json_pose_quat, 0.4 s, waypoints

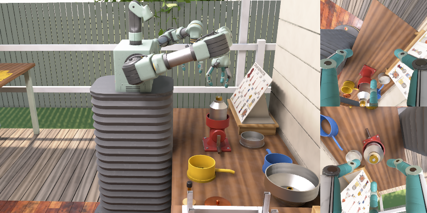R 447 -1 359, 0 0 -100, -61 79 0, 72, tips 0 -44 146, 38 22 146, -38 22 146. L 339 329 349, 0 0 -100, 51 86 0, 108, tips 0 62 147, 54 -31 147, -54 -31 147. Base. Camera 210 -1627 861, -4 93 -36, 100 4 -1
{"right": {"position": [0.447, -0.001, 0.359], "rotation": [0.000, -0.325, 0.946, 0.000], "gripper": 0.072, "thumb": [0.000, -0.044, 0.146], "index": [0.038, 0.022, 0.146], "middle": [-0.038, 0.022, 0.146]}, "left": {"position": [0.339, 0.329, 0.349], "rotation": [0.001, 0.264, 0.964, 0.000], "gripper": 0.108, "thumb": [0.000, 0.062, 0.147], "index": [0.054, -0.031, 0.147], "middle": [-0.054, -0.031, 0.147]}, "base": [0.000, 0.000, 0.000]}

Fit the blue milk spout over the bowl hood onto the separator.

{"right": {"position": [0.447, -0.002, 0.359], "thumb": [0.000, -0.043, 0.146], "middle": [-0.038, 0.023, 0.146]}, "left": {"rotation": [-0.002, 0.265, 0.964, 0.000]}, "base": [-0.001, -0.001, 0.008]}
